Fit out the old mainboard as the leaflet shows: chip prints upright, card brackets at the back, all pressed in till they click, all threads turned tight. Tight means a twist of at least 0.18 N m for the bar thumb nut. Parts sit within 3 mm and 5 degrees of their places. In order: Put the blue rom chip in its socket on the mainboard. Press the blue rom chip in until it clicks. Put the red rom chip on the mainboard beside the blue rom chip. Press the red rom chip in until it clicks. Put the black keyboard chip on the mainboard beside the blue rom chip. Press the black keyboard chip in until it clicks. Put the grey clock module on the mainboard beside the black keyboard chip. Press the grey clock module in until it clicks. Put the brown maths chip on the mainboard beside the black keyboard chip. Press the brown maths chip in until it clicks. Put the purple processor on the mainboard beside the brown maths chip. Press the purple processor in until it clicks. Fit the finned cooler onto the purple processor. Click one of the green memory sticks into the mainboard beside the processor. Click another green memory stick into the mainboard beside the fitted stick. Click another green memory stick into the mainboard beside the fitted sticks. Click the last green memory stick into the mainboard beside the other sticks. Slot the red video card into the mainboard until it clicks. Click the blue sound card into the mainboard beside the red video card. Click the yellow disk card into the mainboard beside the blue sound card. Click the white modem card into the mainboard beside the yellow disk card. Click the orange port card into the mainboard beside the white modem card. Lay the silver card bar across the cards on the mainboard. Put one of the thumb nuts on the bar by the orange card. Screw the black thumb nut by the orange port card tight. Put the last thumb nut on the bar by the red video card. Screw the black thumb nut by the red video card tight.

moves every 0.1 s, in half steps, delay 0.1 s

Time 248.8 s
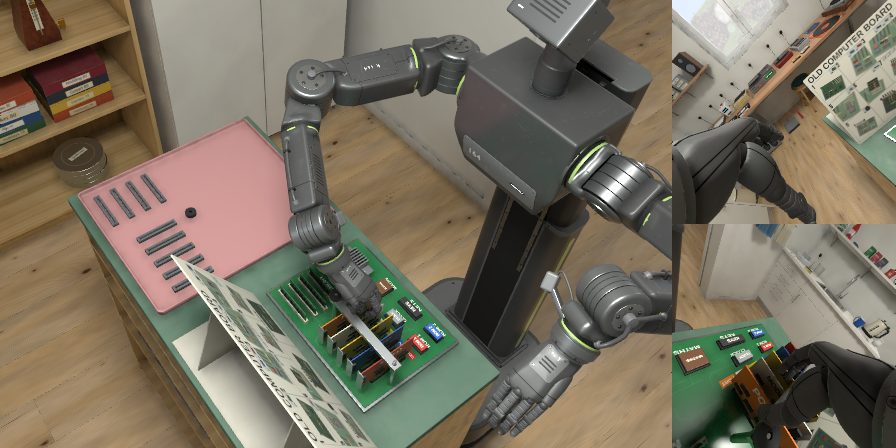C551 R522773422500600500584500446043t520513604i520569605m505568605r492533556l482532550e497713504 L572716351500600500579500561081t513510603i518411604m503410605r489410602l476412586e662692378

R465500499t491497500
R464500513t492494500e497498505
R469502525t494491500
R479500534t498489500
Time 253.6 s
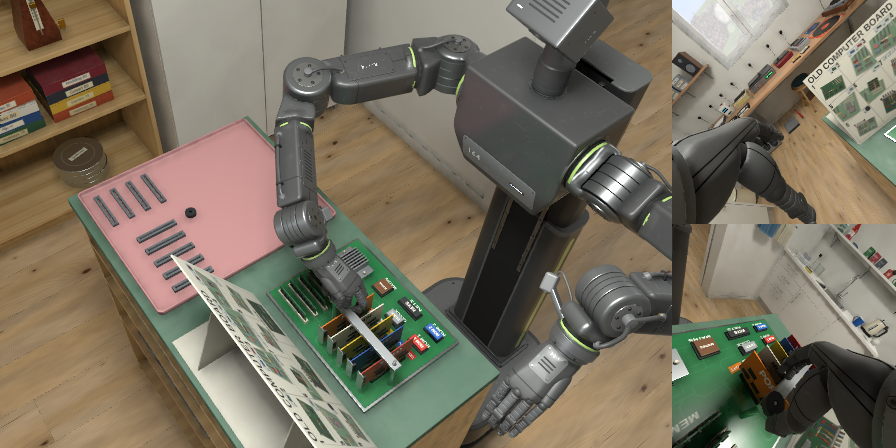C551 R517773427500600500585500447052t507504604i520569605m505568605r492533556l482532550e495712509 L571716351500600500579500561081t513510603i518411604m503410605r489410602l476412586e662692378

R532498494t507506501
R530498482t505508500
R519500473t503510500
R508500469t500510500
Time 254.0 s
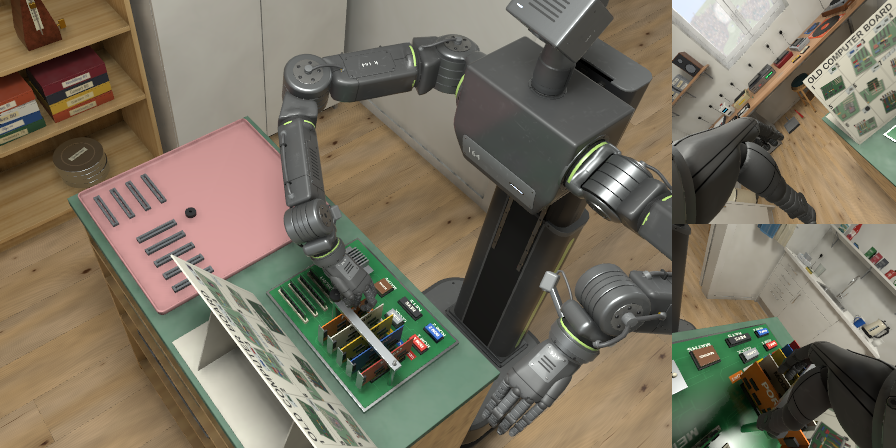C551 R521773426500600500585500447051t517505605i520569605m505568605r492533556l482532550e495712507 L571716351500600500579500561081t513510603i518411604m503410605r489410602l476412586e662692378

R493498471t497509500
R482498476t494506500
R473498487t492502500
R466500498t492498500
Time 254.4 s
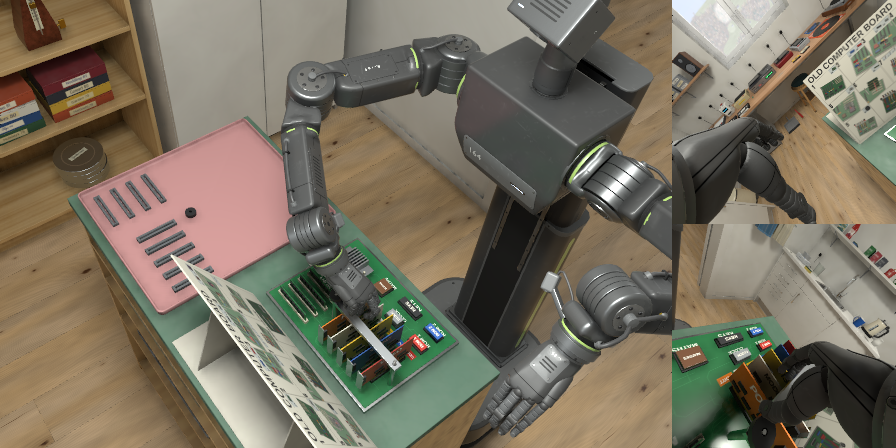C551 R521773421500600500585500447039t518517604i520569605m505568605r492533556l482532550e497713503 L572716351500600500579500561081t513510603i518411604m503410605r489410602l476412586e662692378

R467500513t492495500
R471502525t494492500e493496514
R481502533t497489500e493494522
R492500536t501487501
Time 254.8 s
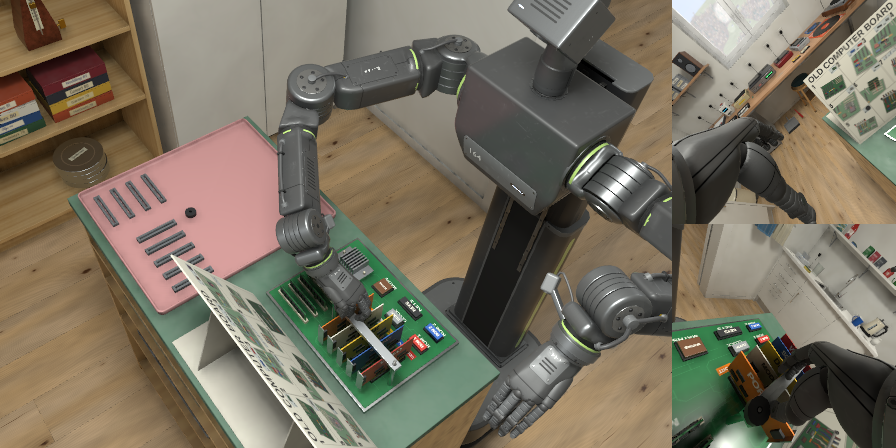C551 R516773422500600500585500447037t507519603i520569605m505568605r492533556l482532550e496713505 L572716351500600500579500561081t513510603i518411604m503410605r489410602l476412586e662692378

R499500530t504488501
Rt506489501
Rt510494500
R502498506t506499500
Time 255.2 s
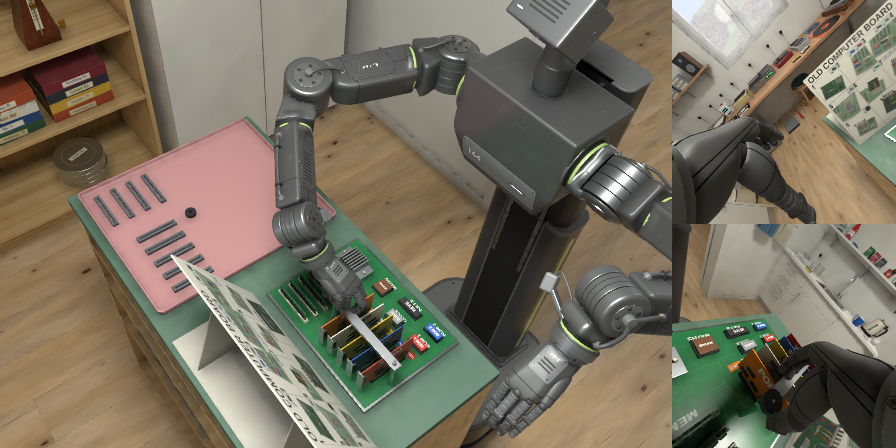C551 R515773426500600500585500447051t510505604i520569605m505568605r492533556l482532550e495712508 L571716351500600500579500561081t513510603i518411604m503410605r489410602l476412586e662692378

Rt502504500
Rt500505500
R498498504t499502500
R492498509t499509500i499496500m500496499r500500499l501500499
